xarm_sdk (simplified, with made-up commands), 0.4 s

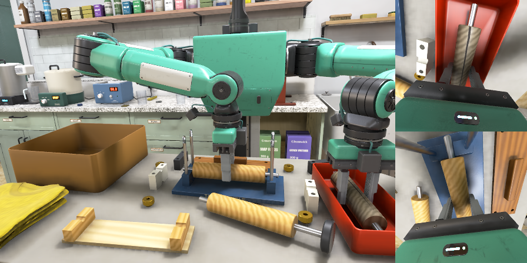R 527 -14 44, -1 1 -100, -99 11 1, 40. L 599 250 28, -1 -1 -100, -3 100 -1, 40. Base. Camera 1138 32 334, -94 -18 -29, -17 98 -5
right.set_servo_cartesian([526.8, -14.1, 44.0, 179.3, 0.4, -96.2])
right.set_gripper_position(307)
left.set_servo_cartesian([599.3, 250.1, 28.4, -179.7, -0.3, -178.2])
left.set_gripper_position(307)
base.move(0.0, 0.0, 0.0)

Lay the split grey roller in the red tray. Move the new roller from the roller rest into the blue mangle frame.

right.set_servo_cartesian([526.7, -14.0, 43.2, 179.2, -0.2, -96.7])
right.set_gripper_position(430)
left.set_servo_cartesian([599.4, 250.1, 27.9, -179.7, -0.3, -178.2])
left.set_gripper_position(220)
base.move(-0.1, -0.1, 0.0)
